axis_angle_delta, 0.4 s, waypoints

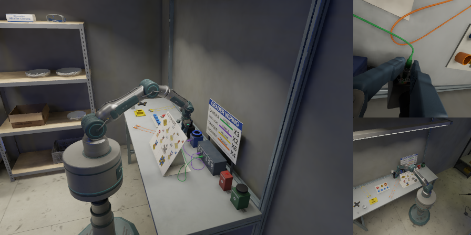R 600 443 73, -9 33 -94, -28 90 34, 18. Base. Camera 467 -1185 957, 4 90 -43, 100 -3 3

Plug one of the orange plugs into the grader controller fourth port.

position: 0.1 -1.2 2.9; rotation: 0.54 0.84 0.04 0.5; gripper: 2.1
base: 0.0 0.0 0.0
